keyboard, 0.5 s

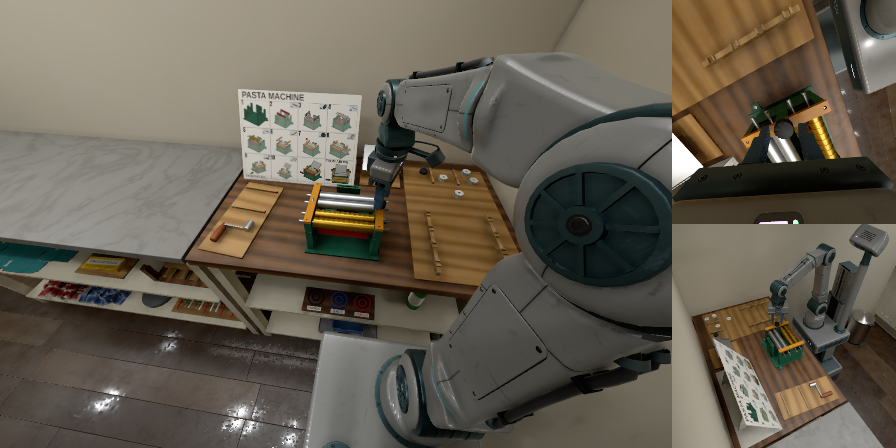R 115 378 415, 0 100 0, -48 0 -88, 39. Base. Camera 537, 0 75 66, 100 0 0

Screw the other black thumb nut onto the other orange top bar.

> r6
